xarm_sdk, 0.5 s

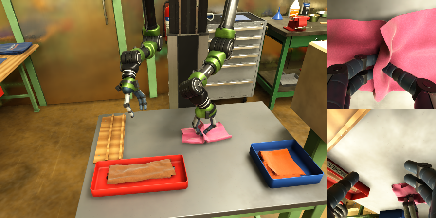R 468 -253 973, 29 24 -93, -89 43 -17, 70, tips 0 -44 145, 12 43 147, -12 43 147. L 503 41 872, 1 -5 -100, -6 100 -5, 2, tips 0 9 142, 12 -11 145, -12 -9 144. Base. Camera 1372 -87 1560, -84 -5 -54, -3 100 -4
right.set_servo_cartesian([468.4, -252.5, 972.5, -169.8, 19.9, -112.3])
right.set_gripper_position(469)
right.move_thumb(0.0, -44.0, 145.0)
right.move_index(11.5, 42.7, 146.7)
right.move_middle(-11.5, 42.8, 146.6)
left.set_servo_cartesian([502.9, 40.6, 872.4, -177.1, 0.2, -176.5])
left.set_gripper_position(10)
left.move_thumb(0.0, 8.9, 142.1)
left.move_index(11.5, -10.6, 144.8)
left.move_middle(-11.5, -8.8, 144.1)
base.move(0.0, 0.0, 0.0)

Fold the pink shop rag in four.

right.set_servo_cartesian([468.4, -252.6, 972.5, -169.8, 19.9, -112.3])
right.set_gripper_position(472)
right.move_thumb(0.0, -44.2, 145.0)
right.move_index(11.5, 42.6, 146.7)
right.move_middle(-11.5, 43.2, 146.6)
left.set_servo_cartesian([504.9, 42.2, 911.7, -179.6, 0.4, -182.4])
left.set_gripper_position(0)
left.move_thumb(0.0, -6.1, 134.6)
left.move_index(11.5, 3.3, 138.8)
left.move_middle(-11.5, 2.8, 139.1)
base.move(0.2, -0.1, 0.0)
